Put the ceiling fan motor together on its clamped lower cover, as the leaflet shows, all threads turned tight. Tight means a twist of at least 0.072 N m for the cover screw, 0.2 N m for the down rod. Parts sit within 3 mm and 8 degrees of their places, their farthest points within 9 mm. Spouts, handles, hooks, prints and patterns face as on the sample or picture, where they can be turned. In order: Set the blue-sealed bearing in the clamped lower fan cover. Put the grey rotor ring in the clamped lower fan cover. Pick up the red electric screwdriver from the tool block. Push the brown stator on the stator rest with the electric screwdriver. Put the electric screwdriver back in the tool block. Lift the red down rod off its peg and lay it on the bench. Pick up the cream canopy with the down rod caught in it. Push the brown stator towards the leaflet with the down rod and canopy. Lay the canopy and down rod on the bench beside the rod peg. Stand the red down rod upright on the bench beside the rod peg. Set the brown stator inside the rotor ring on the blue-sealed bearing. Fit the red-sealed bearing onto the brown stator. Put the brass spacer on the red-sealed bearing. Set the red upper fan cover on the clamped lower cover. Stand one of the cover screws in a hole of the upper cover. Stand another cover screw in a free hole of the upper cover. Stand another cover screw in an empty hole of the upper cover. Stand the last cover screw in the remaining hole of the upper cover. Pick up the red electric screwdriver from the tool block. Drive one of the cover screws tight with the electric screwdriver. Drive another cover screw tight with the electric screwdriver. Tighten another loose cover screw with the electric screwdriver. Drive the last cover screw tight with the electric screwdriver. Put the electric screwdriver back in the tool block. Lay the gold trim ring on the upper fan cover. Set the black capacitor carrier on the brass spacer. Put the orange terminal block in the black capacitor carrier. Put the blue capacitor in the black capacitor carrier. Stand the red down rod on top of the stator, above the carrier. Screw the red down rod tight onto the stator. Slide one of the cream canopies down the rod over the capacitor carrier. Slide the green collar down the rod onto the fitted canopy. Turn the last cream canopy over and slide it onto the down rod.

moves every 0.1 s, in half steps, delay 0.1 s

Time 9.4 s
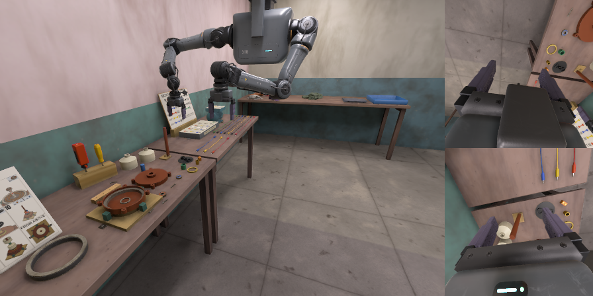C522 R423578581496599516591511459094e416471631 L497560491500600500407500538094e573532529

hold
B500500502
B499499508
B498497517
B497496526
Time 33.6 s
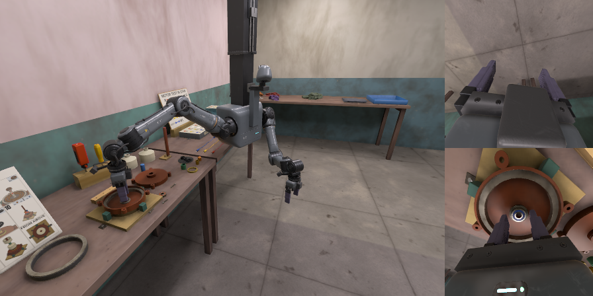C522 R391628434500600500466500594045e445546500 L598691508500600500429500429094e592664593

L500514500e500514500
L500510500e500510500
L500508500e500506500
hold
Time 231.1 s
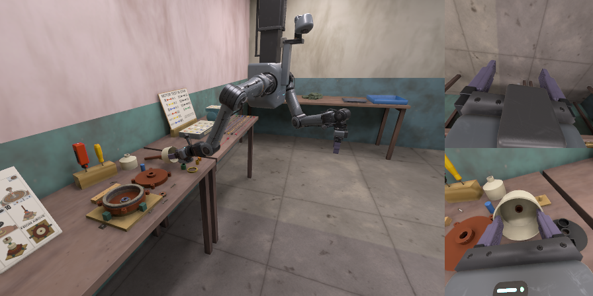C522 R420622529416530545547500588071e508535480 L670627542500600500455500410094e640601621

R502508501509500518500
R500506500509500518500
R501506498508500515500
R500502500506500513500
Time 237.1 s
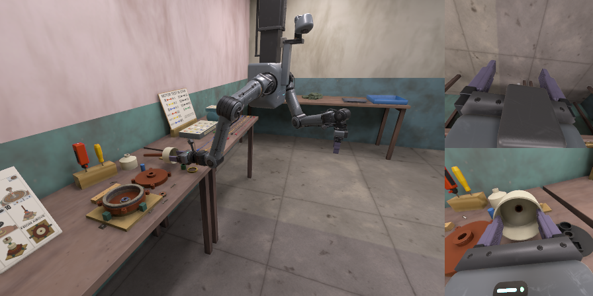C522 R421622529412512546546500589071e505546484 L670627542500600500455500410094e640601621

R497450489501490503500
R490440459499486502500
R487440429500484500500
R485452407502482501500
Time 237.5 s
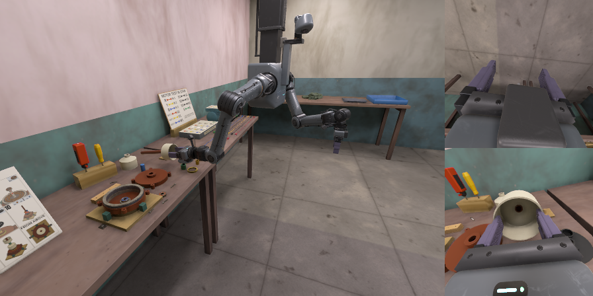C522 R420613523408512538539500592071e509535480 L670627542500600500455500410094e640601621

R485466396501482503500
R483472394501482503500
R483472394501482503500
R484472392499482502500
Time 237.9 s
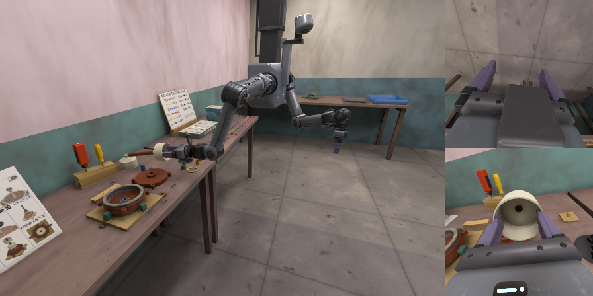C522 R417605500404512525525499597071e512528478 L670627542500600500455500410094e640601621

R486472393499482502500
R484472392499480502500
R483474394502480501500
R485472395501482503500
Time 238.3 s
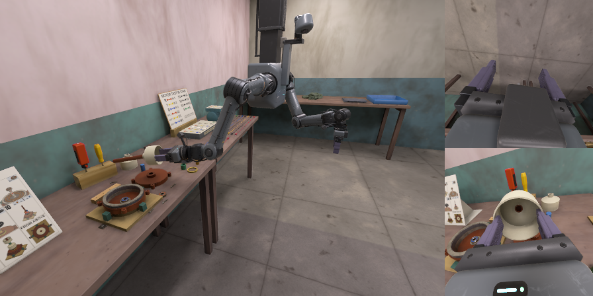C522 R413599476401513511511500599071e514524477 L670627542500600500455500410094e640601621

R486472393499482502500
R486472393499482502500
R485472395499480502500
R485472395499480502500
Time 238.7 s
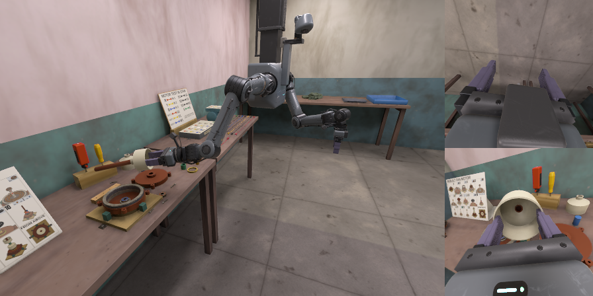C522 R410593452401513498498500600071e515524476 L670627542500600500455500410094e640601621

R485472395499482502500
R485472395499482502500
R487476397499482502500
R491492422501486504500
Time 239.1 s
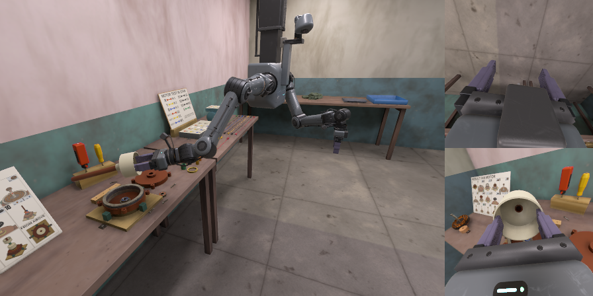C522 R407587429402513484483500599071e513527477 L670627542500600500455500410094e640601621

R494510452499490502500
R498512480
R499504496499498502500
hold
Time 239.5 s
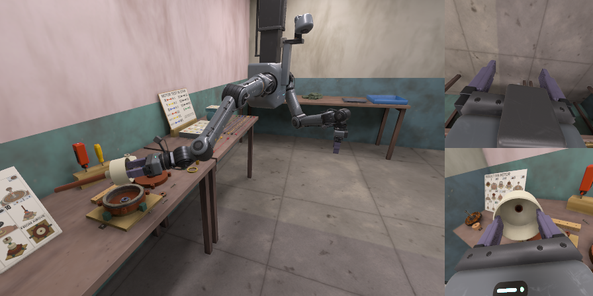C522 R406588420403513478478500597071e511532478 L670627542500600500455500410094e640601621

hold
hold
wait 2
R501498498
R505498497 B499499499
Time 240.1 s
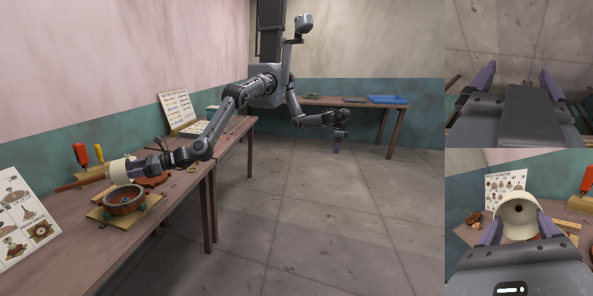C522 R406588419403512477477500597071e511532478 L670627542500600500455500410094e640601621

R511498497 B497498498
R516496497 B496496497
R520496496499498502500 B495495497
R525498493 B495494496
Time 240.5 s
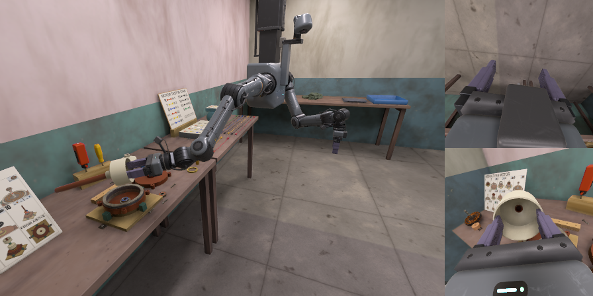C522 R406588420403512478477500597071e509530477 L667627541500600500455500411094e638601620

R532498491499498502500 B494493495
R536500493499498502500 B492492494
R538496491499498502500 B491491494
R542496492499498502500 B491490494
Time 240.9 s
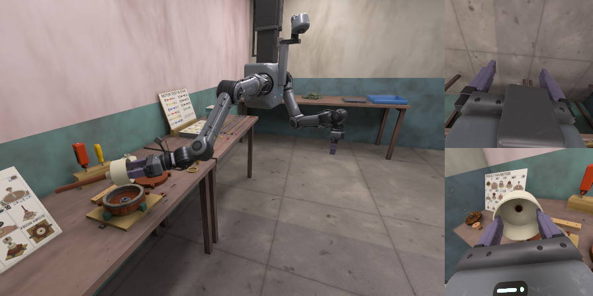C522 R406588419403512478478500597071e504526476 L662627538500600500453500412094e634601618

R547498490499496502500 B490490493
R550498487499496502500 B489490492
R547498490 B489489492
R549500490499498502500 B489488492
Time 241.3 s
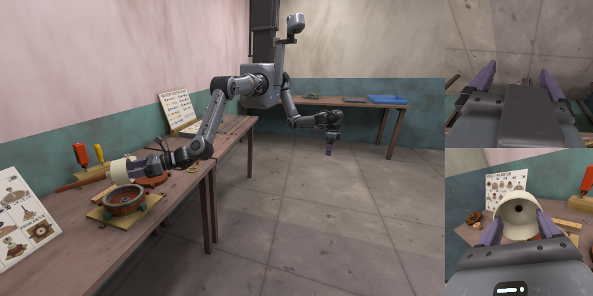C522 R406588419403512478478500597071e497522475 L654627535500600500451500413094e627601615

R552498487499496502500 B489488492
R552498487499496502500 B489489492
R551498491499496502500 B489489492
R549500490 B489489492
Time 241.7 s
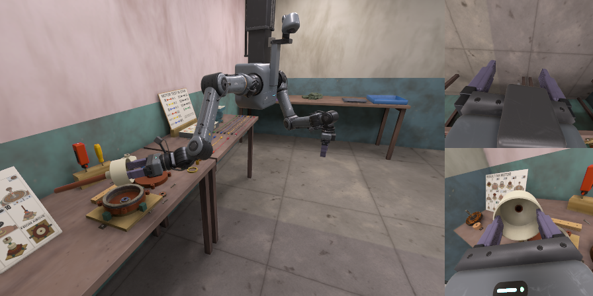C522 R406588419403512477477500597071e488519475 L645627531500600500449500414094e621601612

R545498489499498502500 B490490492
R543498491499498502500 B490490493
R543498491499496502500 B491491494
R538500491 B492492494
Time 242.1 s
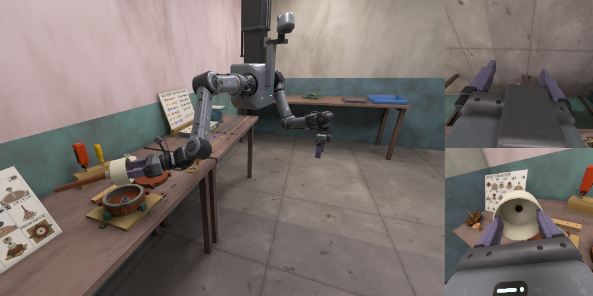C522 R406588419403512477477500597071e480519475 L637627527500600500447500415094e615601609

R534500492 B493493495
R529500495500498500500 B494493496
R523498495 B495494496
R516496495 B496496497
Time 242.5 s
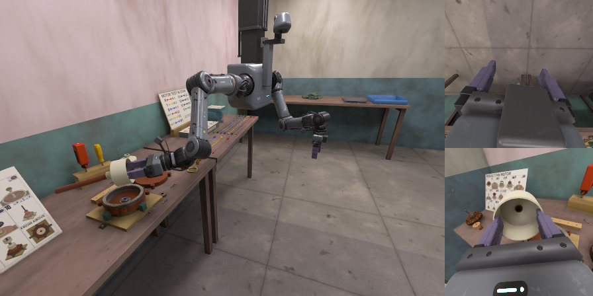C522 R406588419403513477477500597071e474519475 L632627525500600500446500416094e611601608

R511498497 B497497498
R509500499
hold
hold
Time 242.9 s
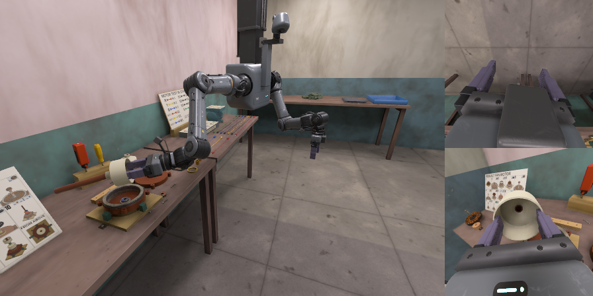C522 R406588419403513478478500597071e472519475 L631627525500600500446500416094e610601607

hold
hold
hold
R500498500
hold
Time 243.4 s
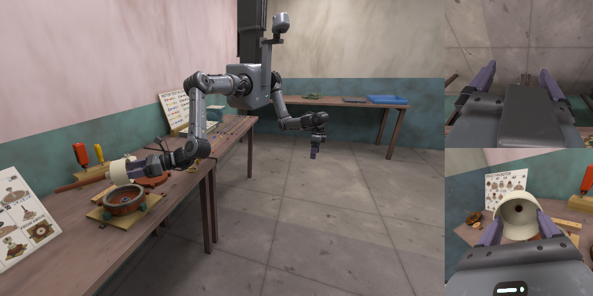C522 R406588419403513478478500597071e472519475 L631627525500600500446500416094e610601607

hold
R500500500500500500500
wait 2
R498496499
L500502500
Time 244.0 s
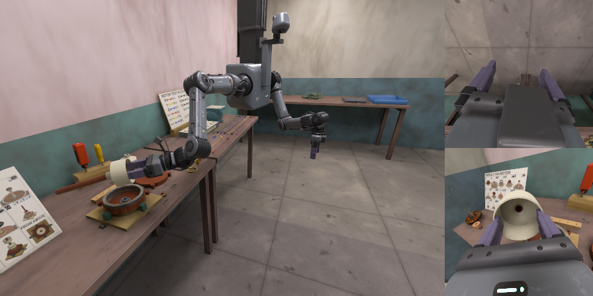C522 R406589419403514478478500597071e472519475 L631627525500600500446500416094e610601607

L500506500
Re502504501 L500510500e500510500
Re504504499 L500512500e501516498
Re504502499 L498514499e501518498
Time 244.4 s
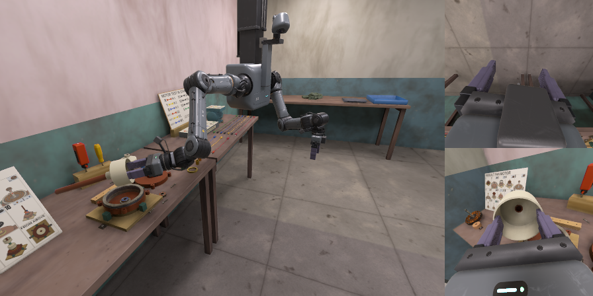C522 R406589419403514478478500597071e473519475 L631629525500600500446500416094e610603607

Re504502499 L499516497e500516500
Re506504500 L500520500e500520500
Re506504502 L500524500e500526500
R500496500e506504502 L500528500e500528500
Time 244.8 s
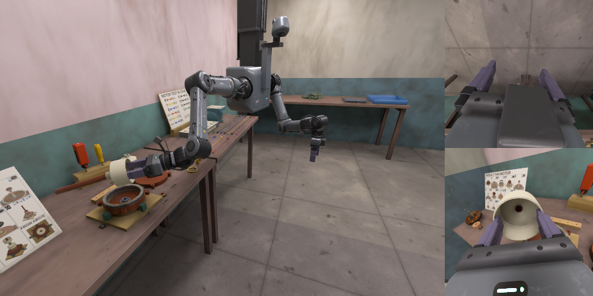C522 R406589419403514478478500597071e474519475 L631633525500600500446500416094e610608607

Re508504502 L498530499e500530500
Re508506502 L500530500e502532501
Re507508504 L500534500e502536501
Re509506505 L500536500e500536500
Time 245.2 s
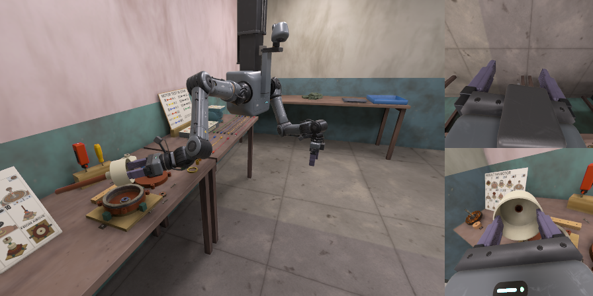C522 R406588419403514478478500597071e476519476 L631640525500600500446500416094e610615607

Re509508505 L498538499e500538500
Re508510507 L499540497e500540500
Re508510509 L501542498e500542500
Re508510509 L500542500e500542500
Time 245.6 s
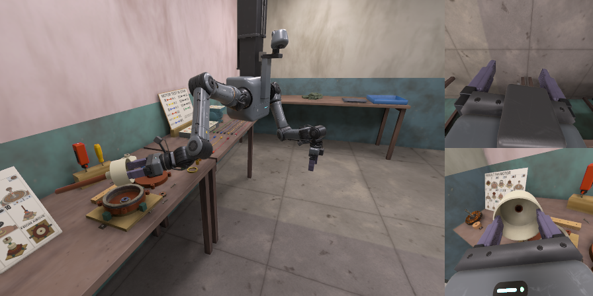C522 R406588419403514478478500597071e478521478 L631649525500600500446500416094e610624607

Re508512509 L500544500e499542502
Re507512511 L500544500e499542502
Re507514511 L500544500e497542501
Re507514511 L500546500e497542501
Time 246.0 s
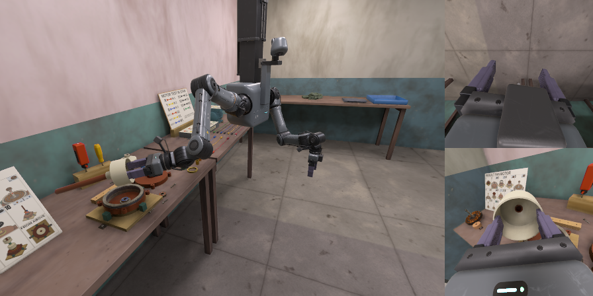C522 R406588419403514478478500597071e479523481 L631658525500600500446500416094e609633607

Re507514511 L498546499e499540502
Re506514513 L498540499e500540500
Re506516513 L500540500e500540500
Re506518513 L500540500e500540500
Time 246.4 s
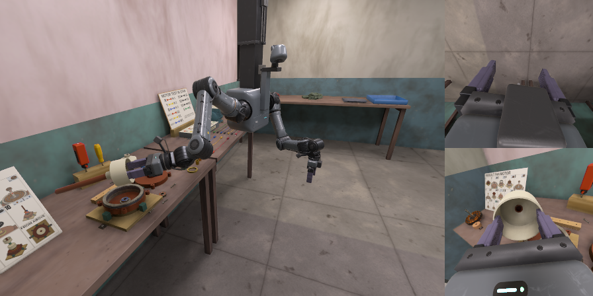C522 R406588419403514478478500597071e480526484 L631668525500600500446500416094e609642608

Re506518513 L500540500e500540500
Re506518513 L500540500e500540500
Re506518513 L498540499e500540500
Re506520513 L498538499e500540500
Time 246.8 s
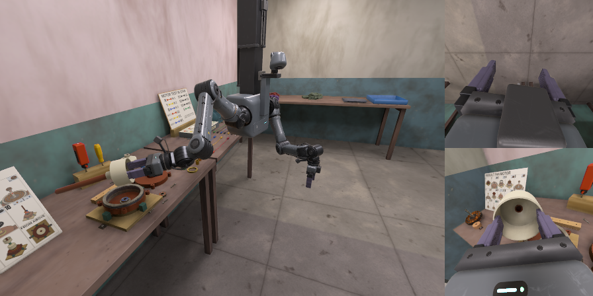C522 R406588419403514478478500597071e481529487 L631677525500600500446500416094e609651608

Re506520513 L501536498e501540498
Re506520513 L501534498e503538499
Re506522513 L500532500e503538499
Re505520512 L500528500e503536499
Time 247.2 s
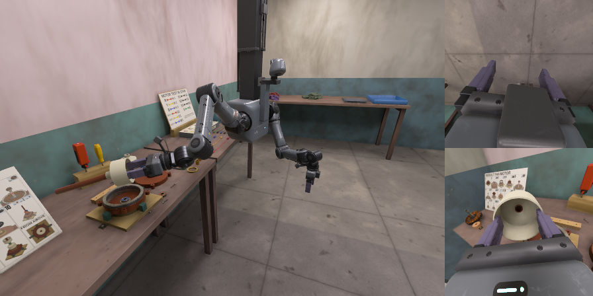C522 R406588419403514478478500597071e483533490 L631685525500600500446500416094e609660607

R498500499e505518510 L500526500e503530499
Re505514506 L500524500e500524500
R500500500e505514506 L501522498e500520500
Re503512505 L499518497e500518500
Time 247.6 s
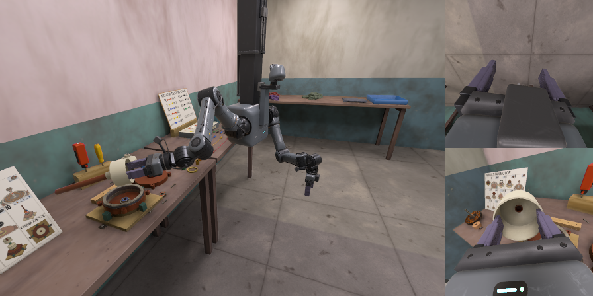C522 R406588419403514478478500597071e483537493 L631691525500600500446500416094e610665607

L498514499e500514500
L500512500e500512500
L500510500
hold
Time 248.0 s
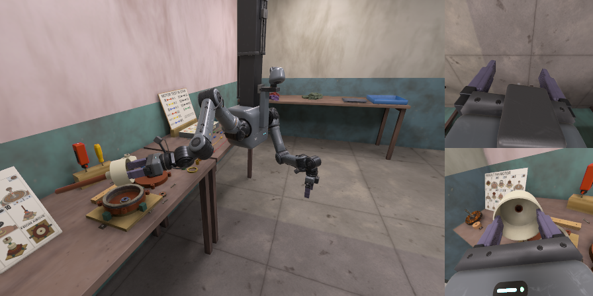C522 R406588419403514478478500597071e483538494 L631694525500600500446500416094e610668607

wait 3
L500502500
hold
R498500493499498502500
R496504472499490502500
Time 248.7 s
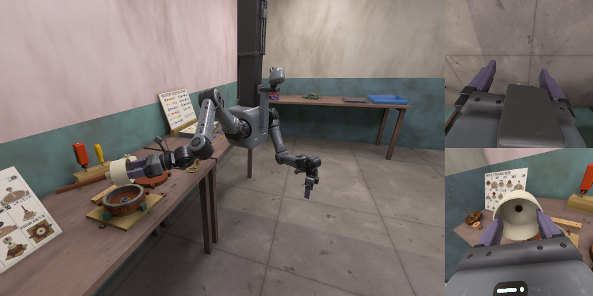C522 R406588419403514478477500597071e483538494 L631694525500600500446500416094e610668607

R492508445499482502500
R488512419499476502500
R488514400499470502500
R488516393499468504500
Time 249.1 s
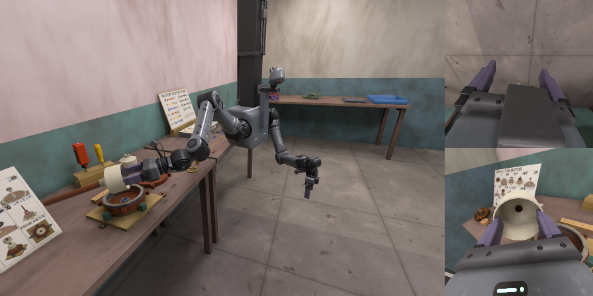C522 R404591405408514464463500593071e481542491 L631694525500600500446500416094e610668607

R489518402499470504500
R493524431499478502500
R498524461497486501500
R500514485
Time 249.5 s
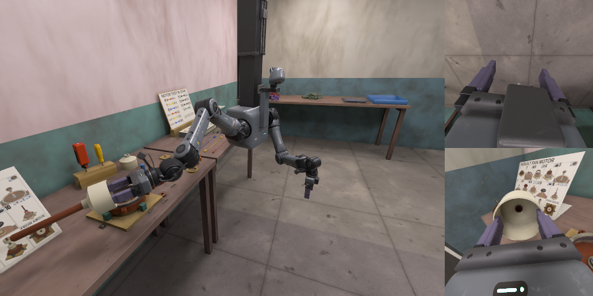C522 R402596387417513447446500584071e479549486 L631694525500600500446500416094e610668607

hold
hold
R499498497
hold
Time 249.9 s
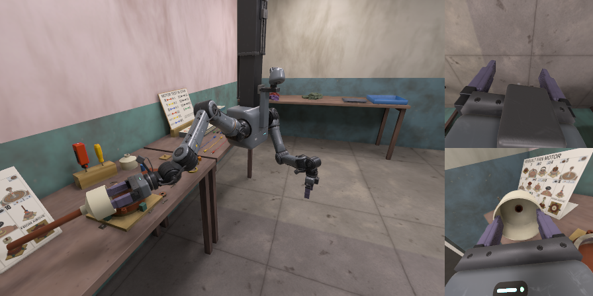C522 R402597386417513445445500583071e479550486 L631694525500600500446500416094e610668607

hold
hold
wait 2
R503498499
R511498497 B498498499
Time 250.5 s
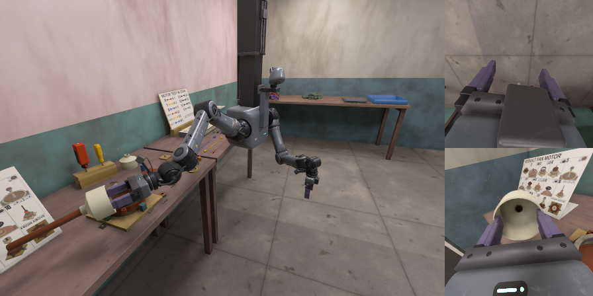C522 R403597385417513445445500583071e479550486 L631694525500600500446500416094e610668607

R521498494 B496496497
R528498492499498502500 B494494495
R535496490499496502500 B492493494
R541498490 B491492494
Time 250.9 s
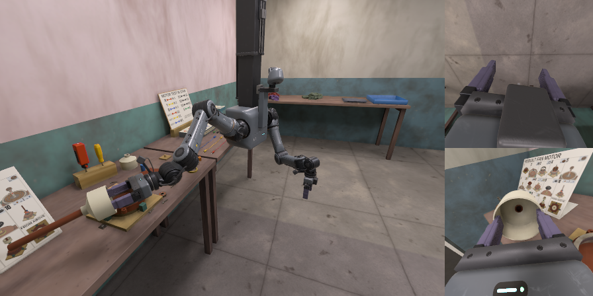C522 R403597385417513445445500583071e475549486 L626694523500600500445500417094e606668606

R547500490499498502500e521496494 B490491493
R552498487499496502500 B490490492
R550496487 B490490492
R549498486497496501500 B490490493
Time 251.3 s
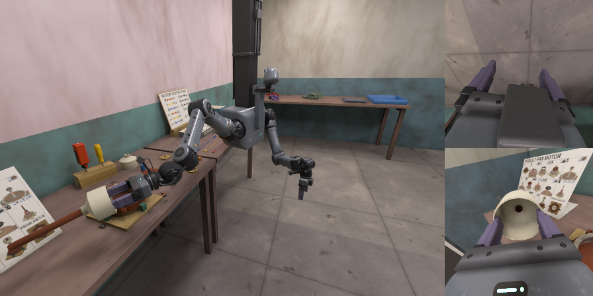C522 R403597386417513446445500584071e470548486 L618694521500600500443500418094e600668604

R543498489 B491491494
R538498491499498502500 B492493494
R533500494499498502500 B493494495
R522500497 B496496497
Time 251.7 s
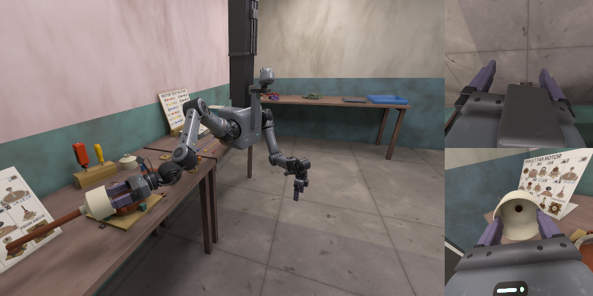C522 R402597386417513445445500584071e465547486 L612694519500600500441500419094e595668602

R509498497 B500498498
hold
hold
hold
